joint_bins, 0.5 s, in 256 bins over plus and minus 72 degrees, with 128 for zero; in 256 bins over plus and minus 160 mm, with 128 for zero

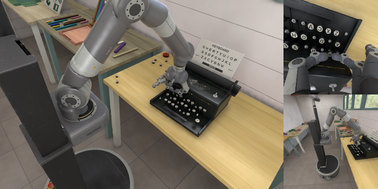R joints 38 27 26 112 -19 44 -127, 569 -117 87, 12 9 -99, -28 96 5, 9, tips 0 -20 158, 30 111 168, 0 13 160, -30 111 168. Torso joints 683. Base. Camera -136 -576 784, 52 53 -67, 74 -67 5

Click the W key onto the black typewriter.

128 127 128 128 128 129 128 27 128 124 128 128 128 128 128 133 129 128 128 128 128 128 128 128
